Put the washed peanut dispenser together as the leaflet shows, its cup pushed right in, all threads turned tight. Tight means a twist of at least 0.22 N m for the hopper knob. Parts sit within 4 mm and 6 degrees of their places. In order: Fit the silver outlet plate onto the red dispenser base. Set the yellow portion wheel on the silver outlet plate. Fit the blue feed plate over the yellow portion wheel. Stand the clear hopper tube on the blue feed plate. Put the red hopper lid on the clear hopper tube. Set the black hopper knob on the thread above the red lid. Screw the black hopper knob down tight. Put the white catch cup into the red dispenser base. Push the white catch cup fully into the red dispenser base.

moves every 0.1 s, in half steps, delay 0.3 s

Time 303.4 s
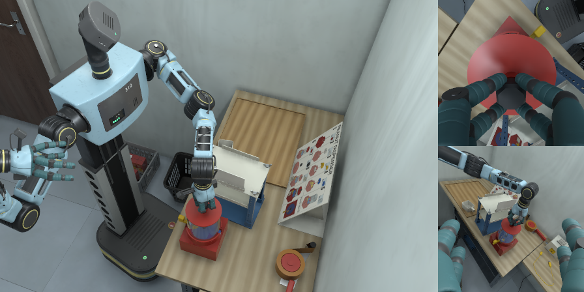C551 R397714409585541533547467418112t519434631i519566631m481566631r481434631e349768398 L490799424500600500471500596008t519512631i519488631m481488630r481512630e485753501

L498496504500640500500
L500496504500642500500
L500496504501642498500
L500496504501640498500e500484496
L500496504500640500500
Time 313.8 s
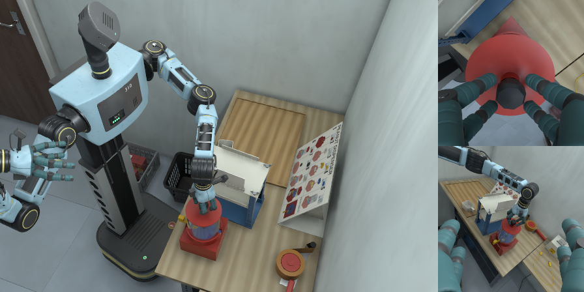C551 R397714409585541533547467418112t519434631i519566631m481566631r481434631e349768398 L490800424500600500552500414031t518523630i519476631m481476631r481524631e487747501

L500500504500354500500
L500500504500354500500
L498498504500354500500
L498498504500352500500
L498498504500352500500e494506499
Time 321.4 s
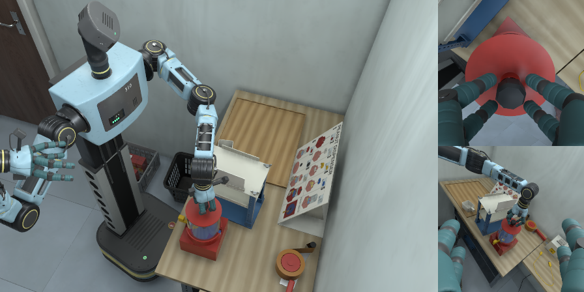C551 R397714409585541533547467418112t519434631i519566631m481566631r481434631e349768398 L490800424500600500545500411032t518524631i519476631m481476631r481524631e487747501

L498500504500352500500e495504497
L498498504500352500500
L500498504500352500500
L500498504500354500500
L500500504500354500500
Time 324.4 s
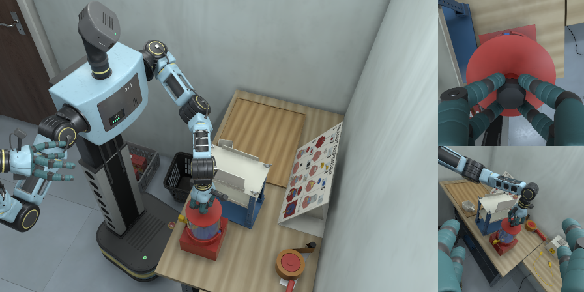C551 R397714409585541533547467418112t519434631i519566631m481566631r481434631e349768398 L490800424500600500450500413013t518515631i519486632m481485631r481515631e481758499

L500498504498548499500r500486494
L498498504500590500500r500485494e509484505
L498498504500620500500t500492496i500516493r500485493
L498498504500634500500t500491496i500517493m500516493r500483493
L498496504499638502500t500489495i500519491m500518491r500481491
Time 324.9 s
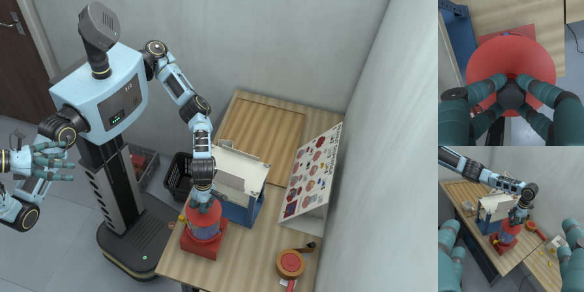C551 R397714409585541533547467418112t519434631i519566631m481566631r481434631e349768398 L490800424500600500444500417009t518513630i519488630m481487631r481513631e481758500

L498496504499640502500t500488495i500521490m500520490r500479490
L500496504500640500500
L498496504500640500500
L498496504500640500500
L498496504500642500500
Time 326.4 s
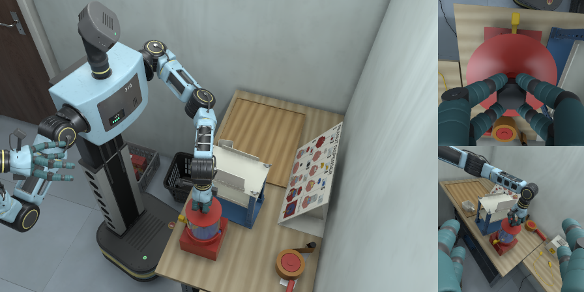C551 R397714409585541533547467418112t519434631i519566631m481566631r481434631e349768398 L490800424500600500536500593008t519513630i519488630m481488630r481513630e486751501

L500496504501640498500
L500496504501634498500
L500496504501596498500
L500496504500554500500
Lt499490496i501522489m501519491r501479489
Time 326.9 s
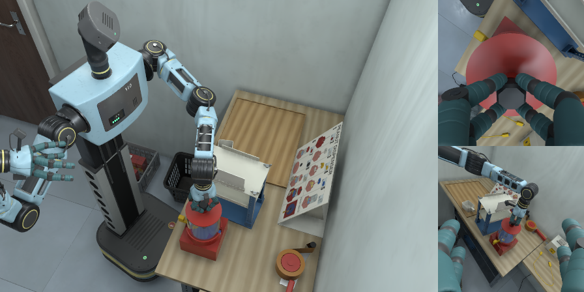C551 R397714409585541533547467418112t519434631i519566631m481566631r481434631e349768398 L490800424500600500598500520008t519512630i519488631m481488630r481513631e487749502

hold
hold
hold
L500496504500548500500t499486494i501527485m501523487r501473485
L500496504500586500500t499485493i501529484m501524486r501472484
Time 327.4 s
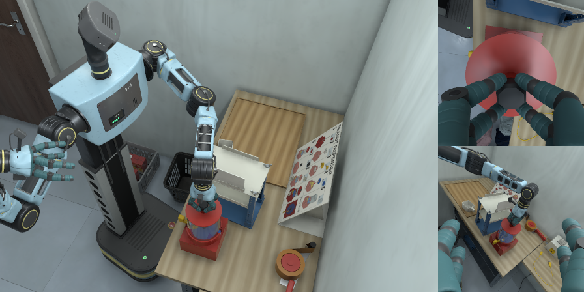C551 R397714409585541533547467418112t519434631i519566631m481566631r481434631e349768398 L490800424500600500598500479008t519512630i519488631m481489630r481513631e487749501

L500496504500584500500i501529483m501525486r501472483
Li501529483m501524486r501471483
Lt498486493i501530483m501524486r501471483
Li501530482m501523486r501471483
Lt498487493i501529483m501523486r501471483
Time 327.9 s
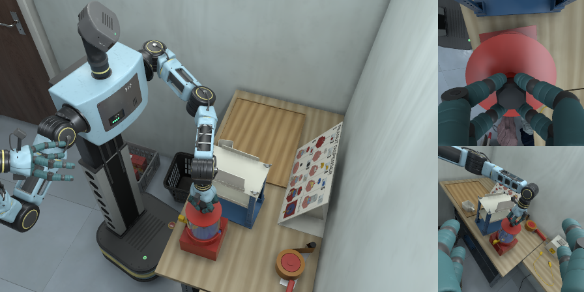C551 R397714409585541533547467418112t519434631i519566631m481566631r481434631e349768398 L490800424500600500586500449007t520511629i519487631m481489630r481513631e487749501

Li501529483m501523487r501471483
L500494504498516499500i502530483m502523487r502471483
L500494504498540499500i502531482m502523487r502471483e503486499
L500494504498550499500i502530483m502523487r502471483
L503494504500538500500i502529483m502522487r502471482
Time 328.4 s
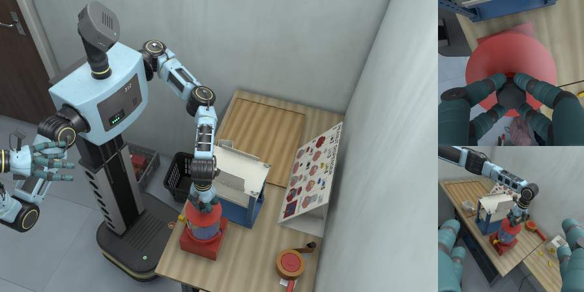C551 R397714409585541533547467418112t519434631i519566631m481566631r481434631e349768398 L490800424500600500581501441007t520510629i519487631m481490630r481513631e487748501

L503494504i502529483m502519489r502474485
Li502530482m502518489r502474484
Lt498487493i500529483m500520486r500475485
hold
Li500529484m500520487r500475486
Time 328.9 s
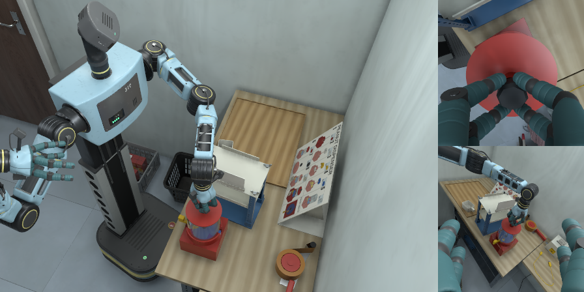C551 R397714409585541533547467418112t519434631i519566631m481566631r481434631e349768398 L490800424500600501566501425006t521509629i519487631m481493629r481511630e487747501

Lt498493496i500521489m500512492r500483491
Lt498504500i500504497m500496499r500499498
L501494503498502499500t498512502i500492500m500485502r500511501
Lt497514503i500491501m500483503r500512502
Lt498513503i500492501m500484503r500513502
Lt498506501i500495500m500489501
Lt500501500i500499500m500497500r500502500
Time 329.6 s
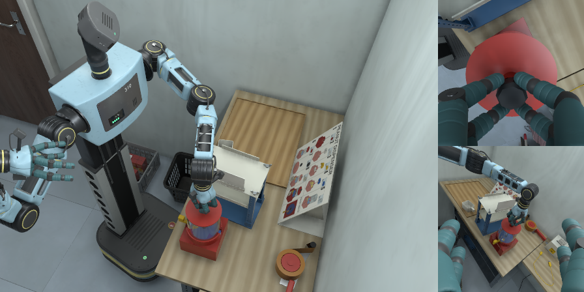C551 R397714409585541533547467418112t519434631i519566631m481566631r481434631e349768398 L490800424500600501565501424013t521513629i519483631m481490629r481513629e487747501

Lm500501500
Lt500498500m500503500
hold
Lr500499500
hold
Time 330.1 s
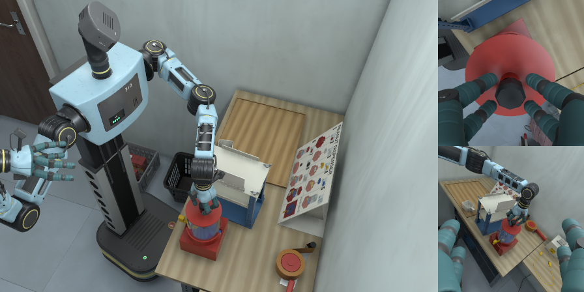C551 R397714409585541533547467418112t519434631i519566631m481566631r481434631e349768398 L490800424500600500565500424031t519524631i519477631m481475631r481524631e487747501

L500498504
hold
Le494512499
Le488526496
Le481540493
Le475548492
Le469550491
Le466544487
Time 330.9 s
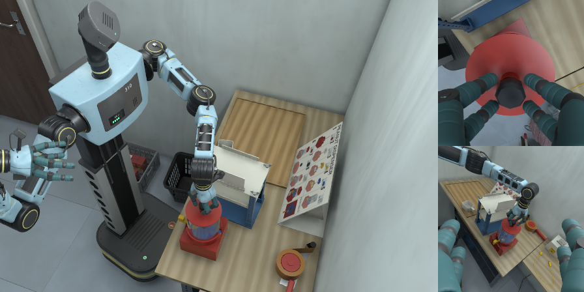C551 R397714409585541533547467418112t519434631i519566631m481566631r481434631e349768398 L490800424500600500565500424029t518522631i519477631m481477631r481523631e487748501

hold
hold
hold
hold
hold
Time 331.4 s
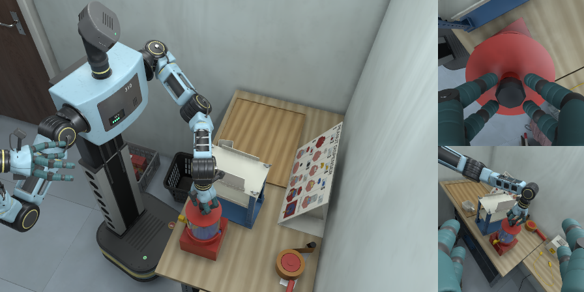C551 R397714409585541533547467418112t519434631i519566631m481566631r481434631e349768398 L490800424499600500565500424029t518522631i519477631m481477631r481523631e482757500

L498472504
L499444506498498499500t500506500i500495500m500495500r500505500e517462498
L499426511497484501500t500518500i500483500m500483500r500517500e527452505
L502424519496470500500t500527500i500473500m500473500r500527500e536452517
L504430527490458502500e543468529
L506436537487454503500e550478544
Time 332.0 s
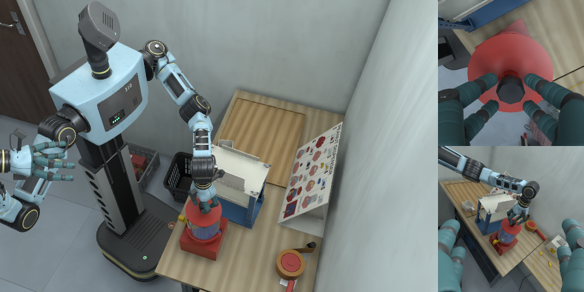C551 R397714409585541533547467418112t519434631i519566631m481566631r481434631e349768398 L490796424500600500565500424030t518523631i519477631m481477631r481523631e482756500

L507442544484452505500e555484555
L507448551481452506500e556488565
L508456558481452506500
L510464564480452508500
L513472567482452509500
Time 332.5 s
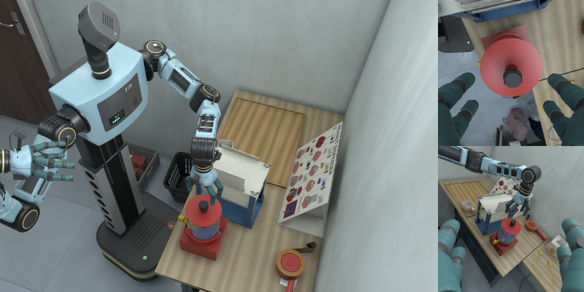C551 R397714409585541533547467418112t519434631i519566631m481566631r481434631e349768398 L491782429500600493583496444083t518550631i519451631m481451631r481549631e492750507

L514478568481452511500
L515484571483454511500
L517488572482454513500
L516494574482454513500
L516498574483452516500
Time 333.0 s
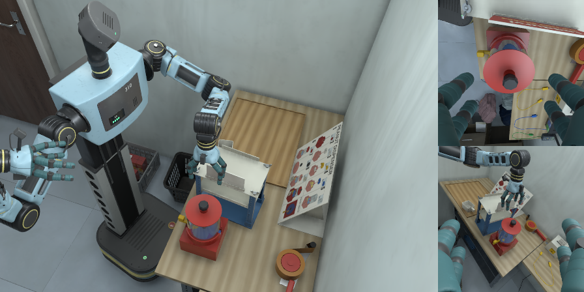C551 R397714409585541533547467418112t519434631i519566631m481566631r481434631e349768398 L494775441501598479597494476084t518550631i519450631m481450631r481550631e501753522

L518502574483452516500
L518506574484454519500
L516508574484454519500
L516512574485456520500e489536587
L516514574485456520500
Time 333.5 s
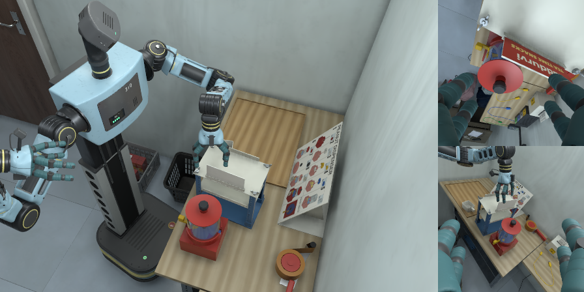C551 R397714409585541533547467418112t519434631i519566631m481566631r481434631e349768398 L497773455501594466600503510084t518550631i519450631m481450631r481550631e505760539

L516516574486456522500
L515518571488456523500
L515520571488456523500
L515522571489456526500
L515524571489456526500
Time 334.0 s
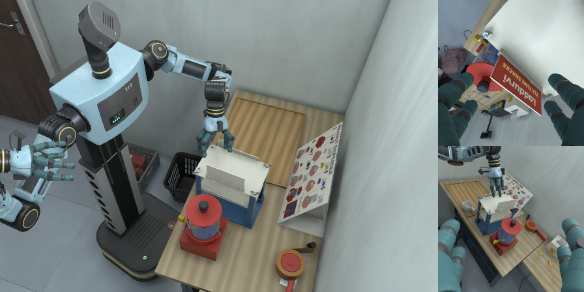C551 R397714409585541533547467418112t519434631i519566631m481566631r481434631e349768398 L501776469500590456590519539084t518550631i519450631m481450631r481550631e503767558

L515526571491458527500
L514528570491458527500
L514528568493458528500
L514530568493458528500e450472589
L514532565494458529500e448468583
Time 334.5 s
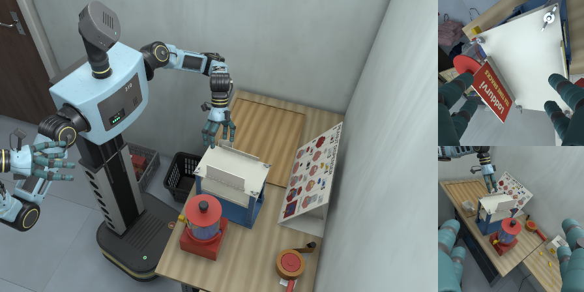C551 R397714409585541533548467418112t519434631i519566631m481566631r481434631e349768398 L504780483500586448568538562084t518550631i519450631m481450631r481550631e496769579

L513534567494458529500e443476572
L512536565496458529500e440490559
L512538565496460529500
L512540565498460530500
L512542565500458531500
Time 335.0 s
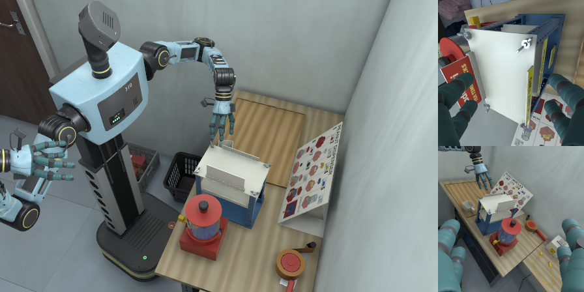C551 R397714409585541533547467418112t519434631i519566631m481566631r481434631e349768398 L507787496499582443538553576084t518550631i519450631m481450631r481550631e485763597

L511544562501458532500
L511546562502458530500
L510548559502458530500
L508550558502458530500
L507550556504460531500
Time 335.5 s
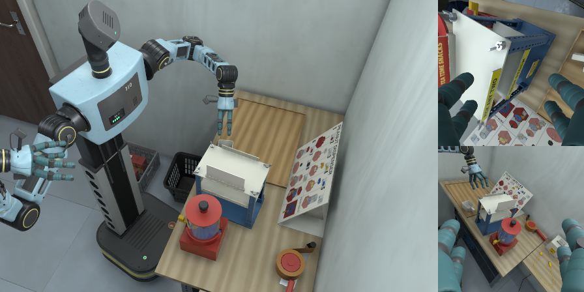C551 R397714409585541533547467418112t519434631i519566631m481566631r481434631e349768398 L510795509498581441502559581084t518550631i519450631m481450631r481550631e472769604

L508550554504460531500
L507552551506460532500
L507554548507458530500
L506556546507458530500
L506558546507458530500
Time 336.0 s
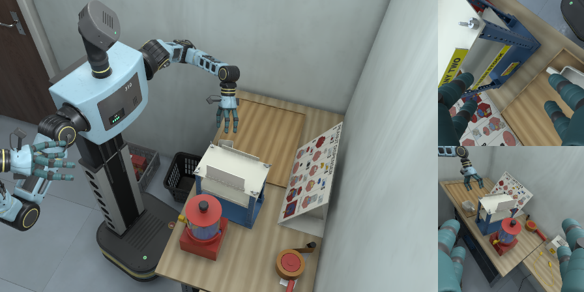C551 R397714409585541533547467418112t519434631i519566631m481566631r481434631e349768398 L512805520497581441465554577084t518550631i519450631m481450631r481550631e461774606

L505558543507460530500
L502560539509460530500
L502562535509458530500
L501564532510458528500
L500564527510458528500
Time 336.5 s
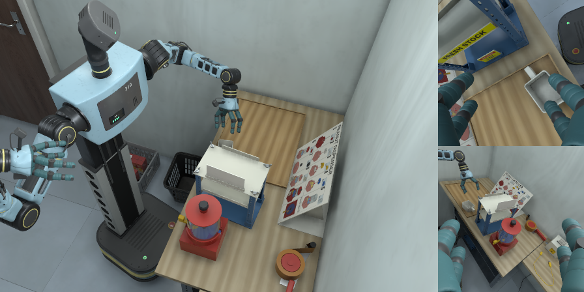C551 R397714409585541533547467418112t519434631i519566631m481566631r481434631e349768398 L514816530496582444434540563084t518550631i519450631m481450631r481550631e455777606

L497566523510458528500
L495568518510458528500
L494568515509458527500
L493568510507458526500
L493562505506462523500
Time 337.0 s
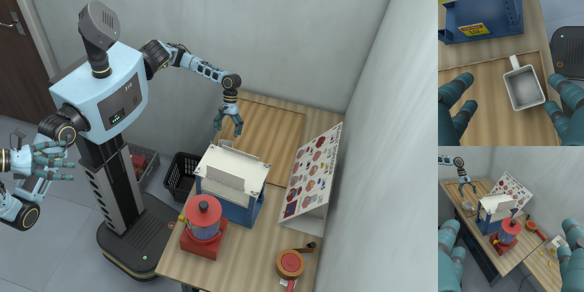C551 R397714409585541533547467418112t519434631i519566631m481566631r481434631e349768398 L514830536494585448411520542084t518550631i519450631m481450631r481550631e453779605

L493544501503472515500
L495524502
L497508501501494503500
L499502502
hold
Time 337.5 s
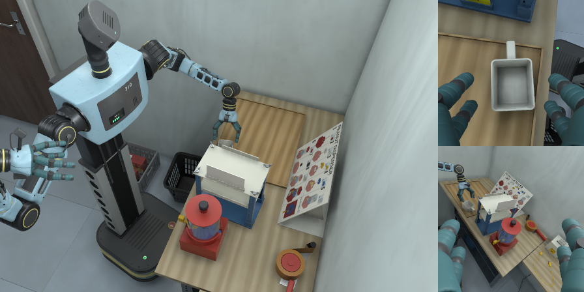C551 R397714409585541533547467418112t519434631i519566631m481566631r481434631e349768398 L513843538493586450401501516084t518550631i519450631m481450631r481550631e451782602

hold
L498522495
L497544489
L497560485
L496562487
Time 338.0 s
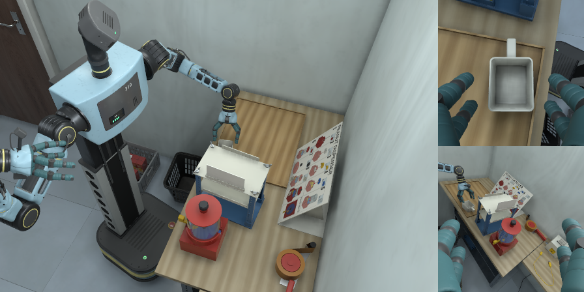C551 R397714409585541533547467418112t519434631i519566631m481566631r481434631e349768398 L513844538493587450401500514084t518550631i519450631m481450631r481550631e451783602

L497552489
L497538492
L497522496
hold
hold
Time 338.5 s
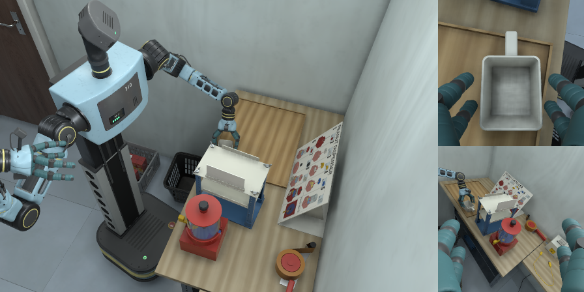C551 R397714409585541533547467418112t519434631i519566631m481566631r481434631e349768398 L513856535493586450401500514084t518550631i519450631m481450631r481550631e452786598

Lt500496500i500504500m500505500r500495500
hold
Lt500496500i500504500r500495500
Lt500496500i500504500m500505500r500495500
Lt500496500i500504500m500505500r500495500
Lt500496500i500504500m500505500r500495500
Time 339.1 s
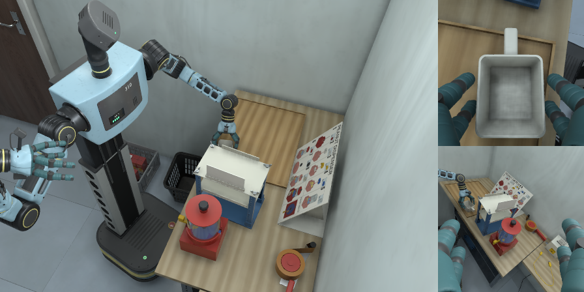C551 R397714409585541533547467418112t519434631i519566631m481566631r481434631e349768398 L512858535493587450401500514079t518548631i519452631m481453631r481547631e452787597

Lt500496500i500504500m500505500r500495500
Lt500496500i500504500m500500499r500499500
Lt500501500i500505500m500499500
Lt500498500i500504500m500505500r500495500
Lt500494500i500511500m500513500r500488500
Lt500488499i500516499m500518499r500481499
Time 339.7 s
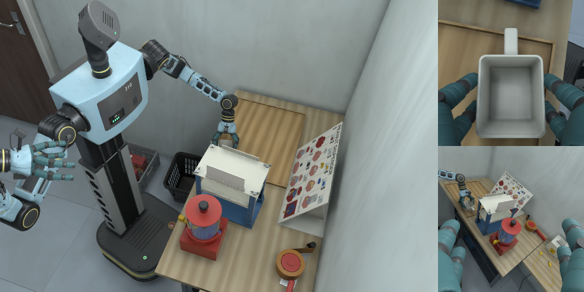C551 R397714409585541533547467418112t519434631i519566631m481566631r481434631e349768398 L512857535493587450401500514068t518542631i519457631m481458631r481542631e452787597

Lt500488499i500517498m500518498r500481498
L499486502i500517498
L499476502
L499476502
hold
hold
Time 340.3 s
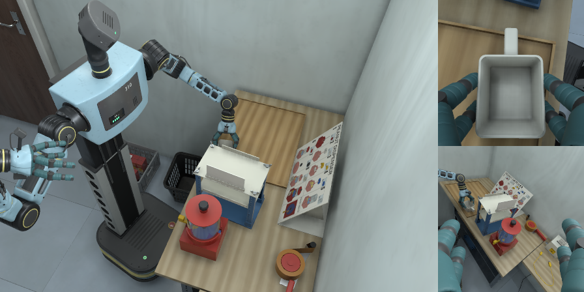C551 R397714409585541533547467418112t519434631i519566631m481566631r481434631e349768398 L513857535493587450401500514065t518540631i519459631m481459631r481540631e452787597

hold
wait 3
L498500499
L499500497
hold
hold
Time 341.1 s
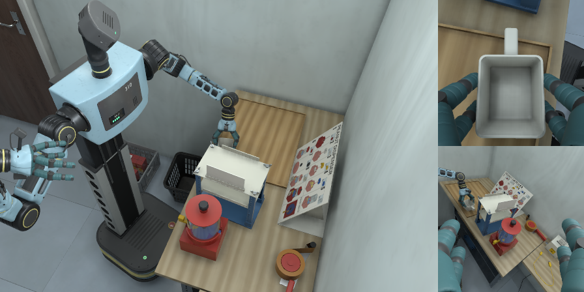C551 R397714409585541533547467418112t519434631i519566631m481566631r481434631e349768398 L513854535493587450401500514065t518540631i519459631m481459631r481540631e452786598

hold
L506488519500514500500
L512478538500528500500
L520478557500538500500
L526484567500542500500
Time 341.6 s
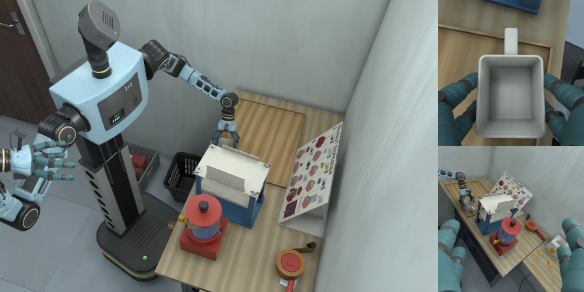C551 R397714409585541533547467418112t519434631i519566631m481566631r481434631e349768398 L513854534493587450401500514065t518540631i519459631m481459631r481540631e452786598

L528494573500546500500
L528500573500546500500
L526512567500546500500
L523520561501542498500
L517526542501530498500
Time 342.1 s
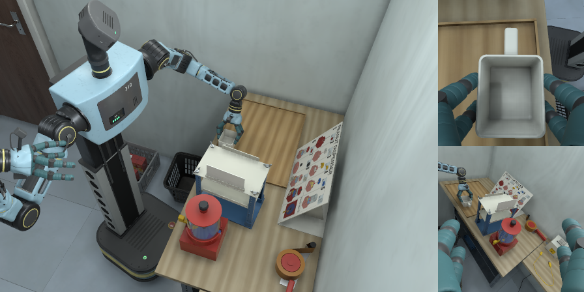C551 R397714409585541533547467418112t519434631i519566631m481566631r481434631e349768398 L517851546480587454409500541065t518540631i519459631m481459631r481540631e459782600

L508526524501518498500
L502524510
L498520504t500492500i500513499m500513499r500486499
L499512502t500497500i500504500m500505500r500495500
L499506502t500501500i500499500m500499500r500501500
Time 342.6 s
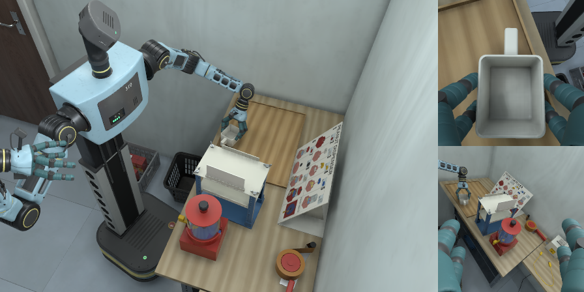C551 R397714409585541533547467418112t519434631i519566631m481566631r481434631e349768398 L521856556470586460421500561065t518540631i519459631m481459631r481540631e468781597

Lt500503500i500497500m500497500r500503500
Lt500505500i500495500m500495500r500505500
Lt500510500i500491500m500491500r500510500
Lt500507500i500493500m500493500r500508500
Li500496500m500496500r500505500
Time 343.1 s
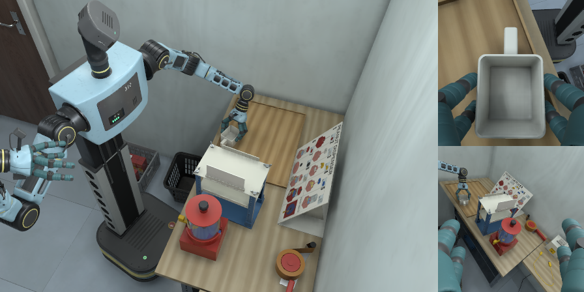C551 R397714409585541533547467418112t519434631i519566631m481566631r481434631e349768398 L521858556470587460421500561070t518542631i519457631m481457631r481542631e469782596

hold
hold
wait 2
L500478504
L503456508m500501500
L506438510504500497500t500496500i500506500m500506500r500494500
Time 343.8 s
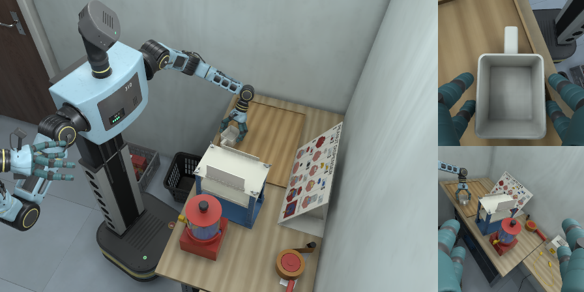C551 R397714409585541533547467418112t519434631i519566631m481566631r481434631e349768398 L521858556470587460421500561084t518550631i519450631m481450631r481550631e469782596

L504432509510500494500t501500500i500499500m500501500r500501500
L498442499518500487500t500496500i500506500m500506500r500494500
L489458487528500481500t500501500i500499500m500498500r500501500
L481474479533500474500
L478482473534500473500
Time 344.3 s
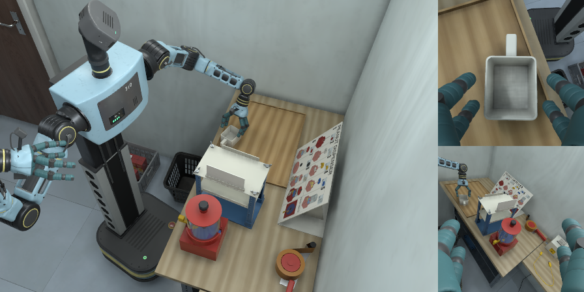C551 R397714409585541533547467418112t519434631i519566631m481566631r481434631e349768398 L522849557472589463421500561080t519548631i519452632m481453631r481548631e468778599

L475486469535502471500
L475490469537502472500
L475492469537500472500
L475492469535500471500
L475494469535500471500
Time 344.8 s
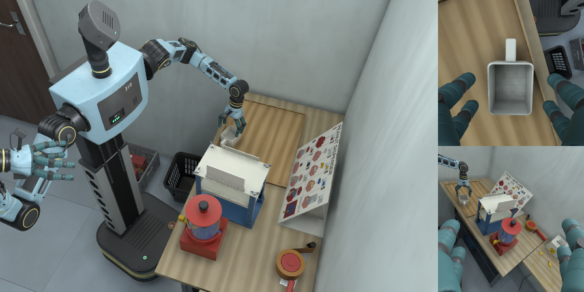C551 R397714409585541533547467418112t519434631i519566631m481566631r481434631e349768398 L518844553489598486421500561081t519549631i519452632m481452631r481548631e465773605

L477494470535500471500
L475498469537500472500
L477500470537500472500
L477504470535500471500
L481506472534500473500
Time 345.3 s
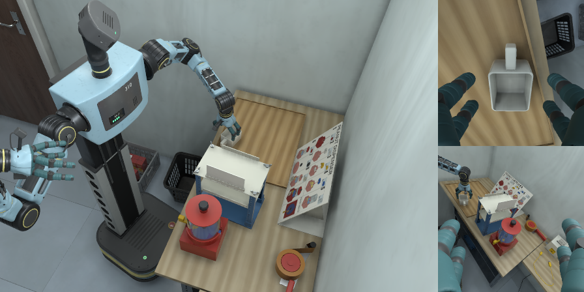C551 R397714409585541533547467418112t519434631i519566631m481566631r481434631e349768398 L514843548510599513421500561081t519549631i519452632m481451631r481548631e468772604

L486504479524500479500
L492502489
hold
hold
hold
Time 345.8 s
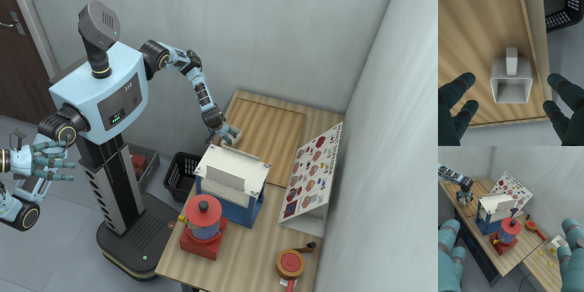C551 R397714409585541533547467418112t519434631i519566631m481566631r481434631e349768398 L511844543527590535421500561081t519549631i519452632m481451631r481548631e470782595

hold
L502524505
L502546510
L503562513
L503562513
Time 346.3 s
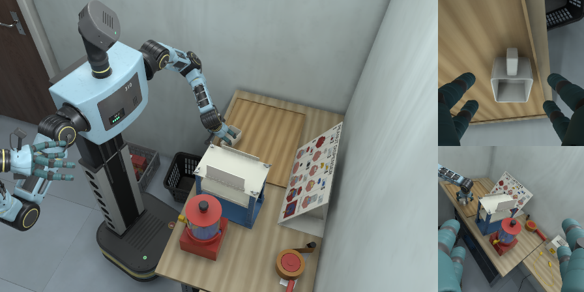C551 R397714409585541533547467418112t519434631i519566631m481566631r481434631e349768398 L511844542528589536421500561081t519549631i519452632m481451631r481548631e470783594

L503552511
L503538508
L502522505
hold
hold
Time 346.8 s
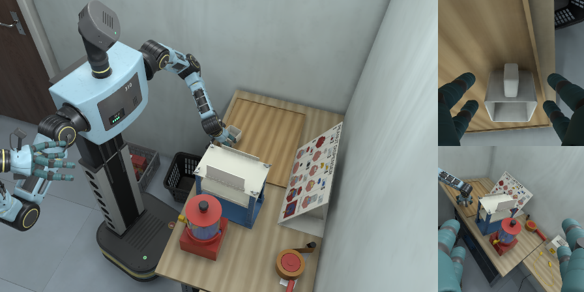C551 R397714409585541533547467418112t519434631i519566631m481566631r481434631e349768398 L512855544528589536421500561081t519549631i519452632m481451631r481548631e468785592

Lt500496500i500504500m500504500r500496500
hold
Lt500496500m500504500
Lt500496500i500504500m500504500r500496500
Lt500496500i500504500m500505500r500496500
Lt500496500i500504500r500496500
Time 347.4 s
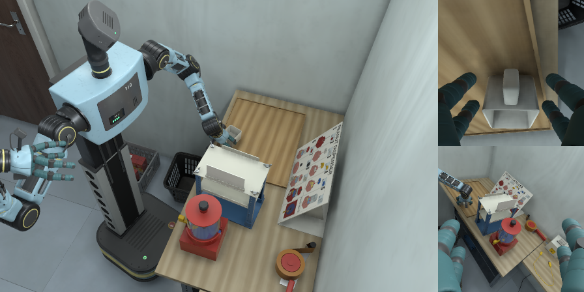C551 R397714409585541533547467418112t519434631i519566631m481566631r481434631e349768398 L512857545528589536421500561076t519546631i519454631m481454631r481546631e468785592

Lt500495500i500504500m500505500r500496500
Lt500495500i500504500m500500499r500501500
Lt500495500i500504500m500499500
Lt500495500i500504500m500499500
Lt500495500i500505500
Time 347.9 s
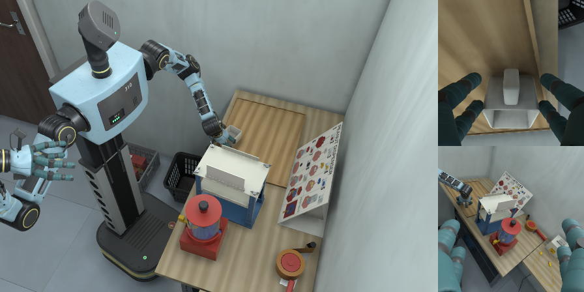C551 R397714409585541533547467418112t519434631i519566631m481566631r481434631e349768398 L512857545528589536421500561064t519540631i519459631m481458631r481542631e468785592

Lt500495500
Lt500495500i500505500
Lt500495500i500505500
Lt500495500i500505500
Lt500495500i500505500
